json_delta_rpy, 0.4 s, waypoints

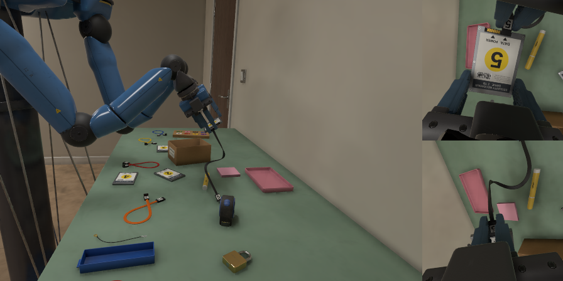R 569 100 210, 52 22 -82, -79 -24 -57, 13. L 543 197 217, 60 -11 -79, -79 -24 -57, 69. Base. Camera 728 -692 384, -19 95 -26, 98 21 5

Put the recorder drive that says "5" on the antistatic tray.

{"right": {"position": {"x": 1.0, "y": -6.5, "z": 0.2}, "rotation": {"roll": -2.3, "pitch": -0.6, "yaw": -1.2}, "grip": 0.00}, "left": {"position": {"x": 1.1, "y": -3.0, "z": 0.5}, "rotation": {"roll": 0.4, "pitch": -0.2, "yaw": 0.6}, "grip": 0.63}, "base": {"forward": 0.0, "left": 0.1, "turn_left": 0.0}}
